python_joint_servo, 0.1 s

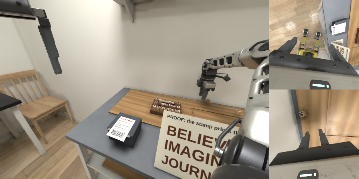R joints -6 118 -38 61 -50 64 97, 266 -736 90, 1 -18 -98, -64 75 -14, 32. L joints 128 10 -76 76 -55 115 -100, 341 5 356, 0 0 -100, 0 -100 0, 110. Torso joints 310. Base. Camera 112 -57 395, 71 -56 -43, -62 -78 0
right.servo_j([-0.100, 2.060, -0.656, 1.066, -0.867, 1.122, 1.701])
right.gripper.move(0.032)
left.servo_j([2.234, 0.170, -1.319, 1.335, -0.956, 2.016, -1.746])
left.gripper.move(0.110)
torso.move(0.310)
base.move(0.000, 0.000, 0.000)

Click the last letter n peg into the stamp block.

right.servo_j([-0.214, 1.945, -0.543, 0.809, -0.904, 1.141, 1.518])
